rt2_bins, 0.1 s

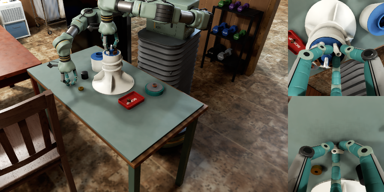R 646 -300 778, -1 0 -100, -99 -12 1, 13, tips 0 -14 148, 13 8 147, -13 8 148. L 474 -136 983, -1 -2 -100, -20 -98 2, 18, tips 0 19 147, 13 -7 146, -15 -8 146. Base. Camera 1353 663 1550, -67 -43 -61, -56 83 3

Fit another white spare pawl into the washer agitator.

0 128 128 128 128 128 128 255 128 130 128 128 128 127 132 126 127 128 128 131 128 128 128 212 128 124 128 125 130 128 132 130 128 128 128 128
